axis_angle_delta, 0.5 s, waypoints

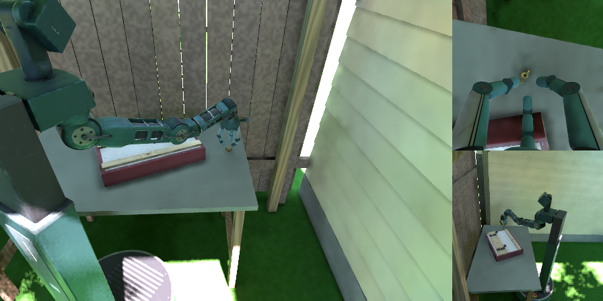R 684 -215 63, 0 0 -100, -98 -21 0, 36, tips 0 -26 153, 23 13 152, -23 13 152. Base. Camera -319 -678 819, 73 35 -59, 46 -89 5

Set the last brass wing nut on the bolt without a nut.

position: 0.6 0.3 -5.3; rotation: 0.02 0.06 -1.00 0.5; gripper: 3.6; thumb: 0.0 0.0 -0.1; index: 0.0 0.0 0.0; middle: 0.1 0.0 0.0
base: 0.0 0.0 0.0
